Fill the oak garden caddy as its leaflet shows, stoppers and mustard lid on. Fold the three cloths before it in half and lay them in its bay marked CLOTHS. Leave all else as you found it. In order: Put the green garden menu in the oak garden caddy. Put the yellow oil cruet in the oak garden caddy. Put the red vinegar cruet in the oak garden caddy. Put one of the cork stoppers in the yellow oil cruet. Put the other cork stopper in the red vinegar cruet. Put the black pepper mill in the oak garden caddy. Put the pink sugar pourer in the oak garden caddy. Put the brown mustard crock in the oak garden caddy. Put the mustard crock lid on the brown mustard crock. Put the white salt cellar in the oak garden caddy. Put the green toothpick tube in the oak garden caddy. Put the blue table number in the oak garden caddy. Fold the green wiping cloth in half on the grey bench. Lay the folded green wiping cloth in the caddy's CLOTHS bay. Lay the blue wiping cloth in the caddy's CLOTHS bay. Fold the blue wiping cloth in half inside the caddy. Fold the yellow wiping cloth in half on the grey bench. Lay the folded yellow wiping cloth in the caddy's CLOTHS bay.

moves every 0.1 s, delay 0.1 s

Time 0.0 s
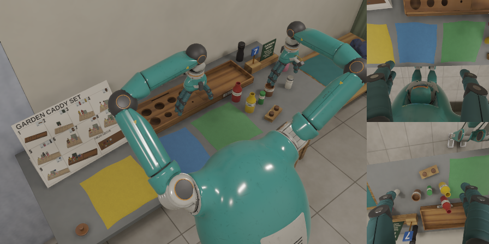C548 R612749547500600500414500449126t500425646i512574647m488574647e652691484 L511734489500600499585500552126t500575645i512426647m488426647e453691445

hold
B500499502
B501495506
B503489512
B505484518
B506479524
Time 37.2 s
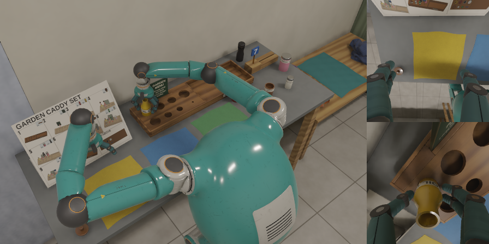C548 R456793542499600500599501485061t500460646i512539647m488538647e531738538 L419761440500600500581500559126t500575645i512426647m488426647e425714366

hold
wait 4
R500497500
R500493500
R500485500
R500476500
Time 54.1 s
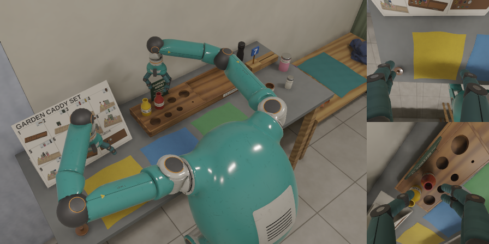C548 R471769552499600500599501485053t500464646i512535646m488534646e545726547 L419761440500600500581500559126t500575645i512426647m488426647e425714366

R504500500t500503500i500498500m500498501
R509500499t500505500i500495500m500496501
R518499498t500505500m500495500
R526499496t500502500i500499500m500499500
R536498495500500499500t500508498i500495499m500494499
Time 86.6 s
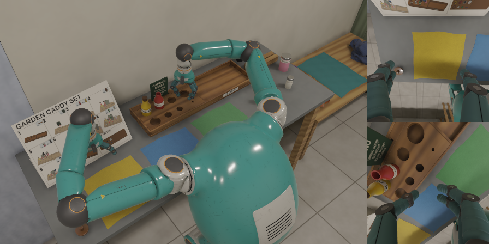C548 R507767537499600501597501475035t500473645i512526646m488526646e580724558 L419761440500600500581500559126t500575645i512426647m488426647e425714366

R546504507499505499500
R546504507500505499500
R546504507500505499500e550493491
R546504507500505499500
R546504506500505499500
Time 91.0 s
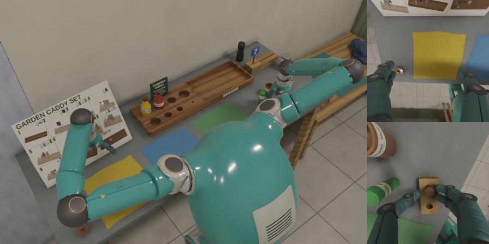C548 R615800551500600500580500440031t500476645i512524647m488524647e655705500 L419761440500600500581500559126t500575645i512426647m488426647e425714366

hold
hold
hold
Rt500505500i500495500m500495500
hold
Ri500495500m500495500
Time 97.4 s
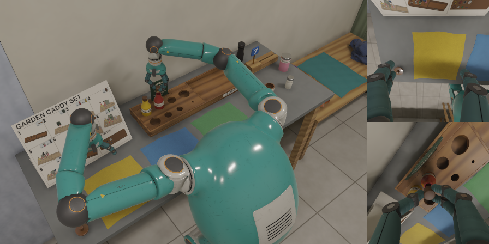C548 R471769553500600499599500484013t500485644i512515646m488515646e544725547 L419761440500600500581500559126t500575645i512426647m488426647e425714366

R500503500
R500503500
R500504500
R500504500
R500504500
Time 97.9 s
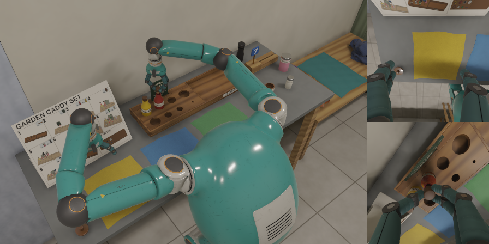C548 R471771553500600499599500484013t500485644i512515646m488515646e544726547 L419761440500600500581500559126t500575645i512426647m488426647e425714366

R500504500
R500505500
R500505500
R500505500
R500504500
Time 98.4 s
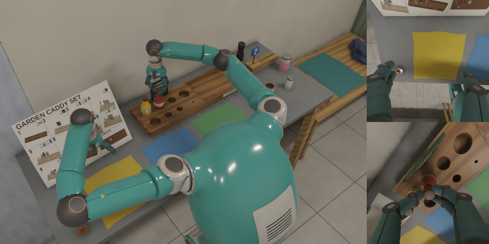C548 R471773553500600499599500484013t500485644i512515646m488515646e544728547 L419761440500600500581500559126t500575645i512426647m488426647e425714366

R500504500
R500504500
R500505500
R500504500
R500504500
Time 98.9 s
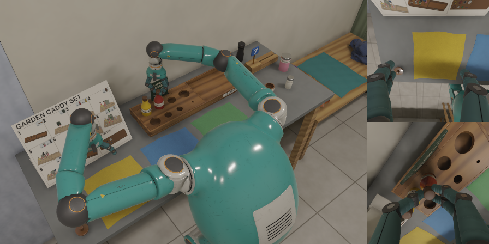C548 R471775553500600499599500484013t500485644i512515646m488515646e544729547 L419761440500600500581500559126t500575645i512426647m488426647e425714366

R500505500
R500507500
R500508500
R500509500
Rt500520491i500483493m500484494
R500500500
hold
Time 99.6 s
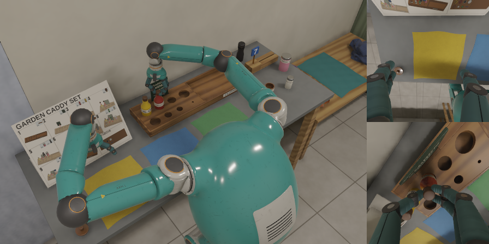C548 R471776553499600500599501484012t500485645i512515645m488514646e544729548 L419761440500600500581500559126t500575645i512426647m488426647e425714366

hold
R500501500
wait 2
Rt500511496i500491497m500491497
Rt500499500i500499500m500499500
Rt500499500i500501500m500501500
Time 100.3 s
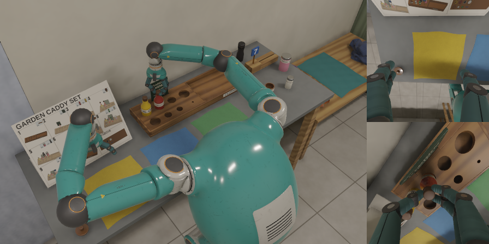C548 R471775553500600500599500484016t500483645i512516646m488515646e544729547 L419761440500600500581500559126t500575645i512426647m488426647e425714366

Rt500498500i500503500m500503500
Rt500497500i500504500m500504500
Rt500492500i500508500m500509500
Rt500482500i500517500m500518500
Rt500482500i500517500m500518500
hold
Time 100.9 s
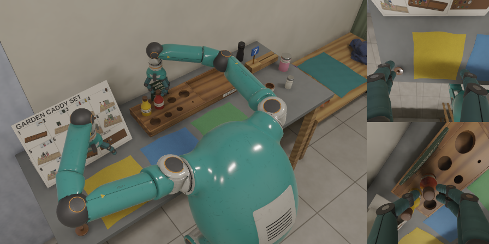C548 R471776553500600500599500484046t500468645i512530646m488531647e544729548 L419761440500600500581500559126t500575645i512426647m488426647e425714366

hold
hold
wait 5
R500498500
R500495500
R500488500
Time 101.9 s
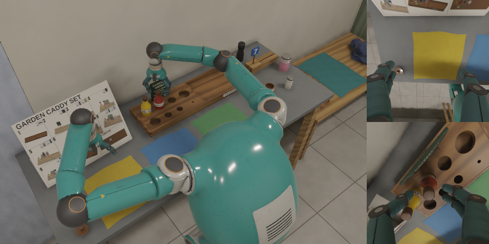C548 R471775553500600499599500484057t500462645i512536646m488537646e544728547 L419761440500600500581500559126t500575645i512426647m488426647e425714366

R500480500
R506476504
R516477509500499500500
R528483515500498500500
R536492520500497500500
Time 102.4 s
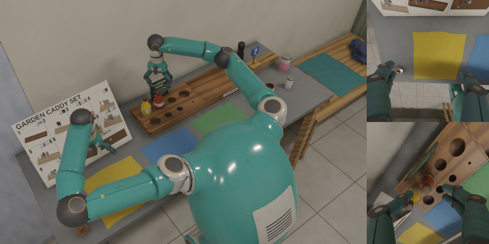C548 R475765555499600500599500485057t500462645i512536646m488537646e550723549 L419761440500600500581500559126t500575645i512426647m488426647e426714366

R540499523500497499500
R540500523500497499500
R540500523500497500500
R539500523500497500500
R539500524
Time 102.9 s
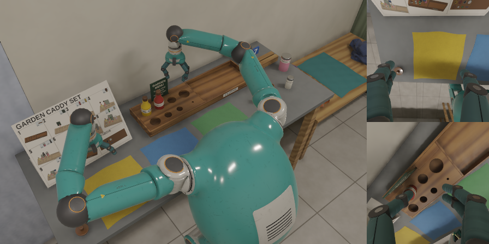C548 R496763567500600500600500491057t500462645i512536646m488537646e570724556 L419761440500600500581500559126t500575645i512426647m488426647e426714366

R539499524500498499500
R539500525500497500500
R538501526500497500500
R538501526500497499500
R537500527500497499500
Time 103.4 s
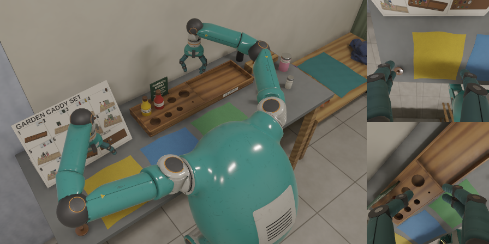C548 R517764581500600500600500496057t500462645i512536646m488537646e587724558 L419761440500600500581500559126t500575645i512426647m488426647e426714366

R537501527500497500500
R537501528501497500500
R537501528501498500500
R536501528500498500500
R536501528500497500500
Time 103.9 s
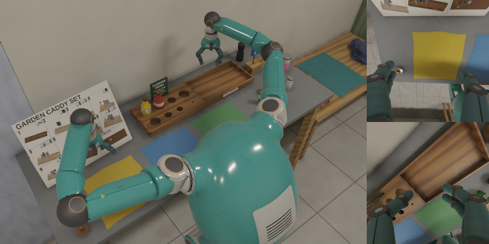C548 R537764596500600500600500501057t500462645i512536646m488537646e599725557 L419761440500600500581500559126t500575645i512426647m488426647e426714366

R536502528500497499500
R536502528500497499500
R536501529
R536501528501498500500
R537501528501497500500
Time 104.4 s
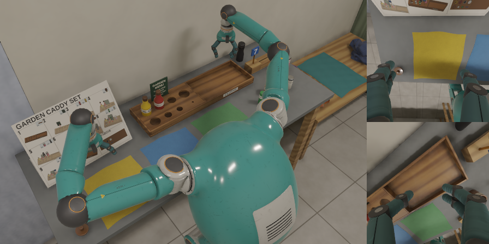C548 R557765611500600500600500506057t500462645i512536646m488537646e604725556 L419761440500600500581500559126t500575645i512426647m488426647e426714366

R537501528500497499500
R534501527500497499500
R530501524
R525501520501498500500
R519500515
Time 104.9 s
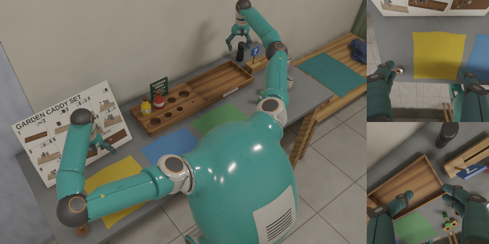C548 R575765625500600500599500510058t500462645i512536646m488537646e599724557 L419761440500600500581500559126t500575645i512426647m488426647e426714366

R512500509
R506500505
hold
hold
hold
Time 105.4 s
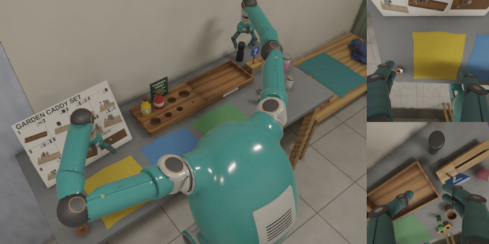C548 R579765628500600500599500511058t500462645i512536646m488537646e596724557 L419761440500600500581500559126t500575645i512426647m488426647e425714366

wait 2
B500499501
B500494503
B499488506
B498482509
B498476512
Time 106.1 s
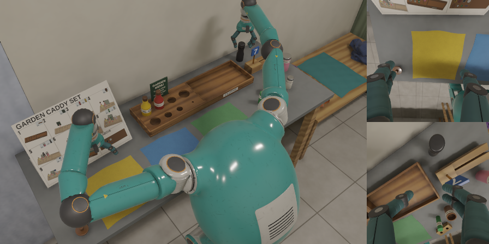C548 R580765631500600501599500513058t500462645i512536646m488537646e598724560 L422761440500600500580500560126t500575645i512426647m488426647e430714366

B498471515
B498468517
B498466518
B498465518
B497465518
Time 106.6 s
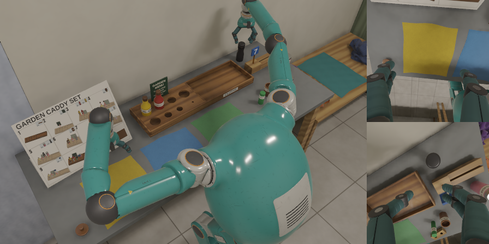C548 R582765642500600500598500519058t500462645i512536646m488537646e604724572 L437761441500600500576500565126t500575645i512426647m488426647e449714368

B497467518
B498469517
B498472515
B498476512
B499482509
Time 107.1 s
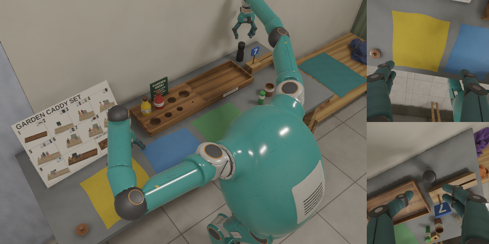C548 R583766652500600500597500525058t500462645i512536646m488537646e609724584 L450761444500600500572500569126t500575645i512426647m488426647e466714371

B499488507
hold
hold
hold
hold
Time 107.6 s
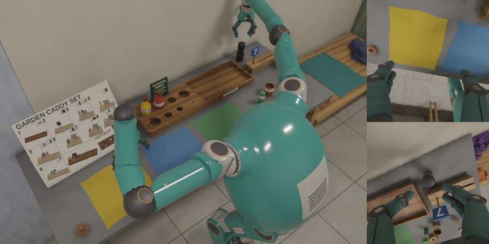C548 R582765654500600500597500526058t500462645i512536646m488537646e610724586 L452761443500600500571500570126t500575645i512426647m488426647e470714371

hold
R500502501t500501500i500499500m500498500
R500505501t500504500i500497500m500497500
R499509501t500514498i500490499m500490499
R500513502t500504500i500497500m500497500
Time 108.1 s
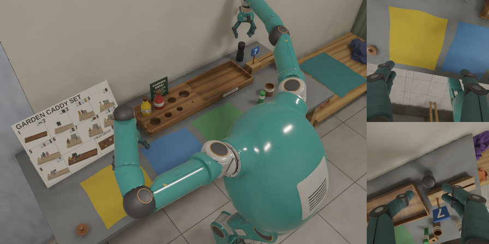C548 R583768654500600500597500526050t500466645i512533646m488534646e610725586 L452761444500600500571500570126t500575645i512426647m488426647e470714371

R500517503t500499500i500501500m500500501
R499521503500499500500t500494501i500504501m500503501
R499522502
R500522502
R500519501
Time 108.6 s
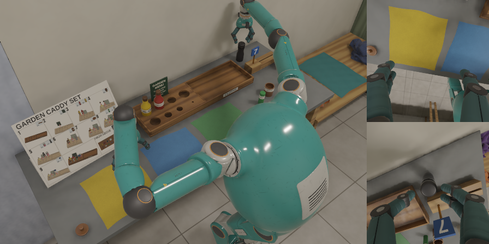C548 R582778656500600500596500527051t500465645i512534647m488533647e610730587 L452761444500600500571500570126t500575645i512426647m488426647e470714371

R500516500
R500510500
R500506500
R500503500
hold
